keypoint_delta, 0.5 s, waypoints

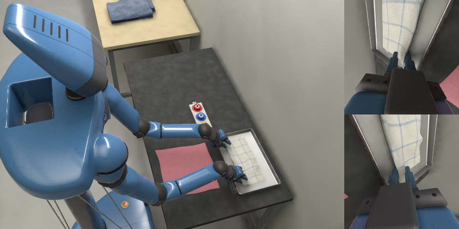R 381 1471 754, 62 76 17, 74 -64 20, 22. L 322 1472 967, 62 76 18, -74 65 -20, 22. Base. Camera 1508, 1 78 62, 100 -2 0

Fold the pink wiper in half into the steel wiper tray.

R441448489473515493491512497 L444449490475514494491512496 B500500500
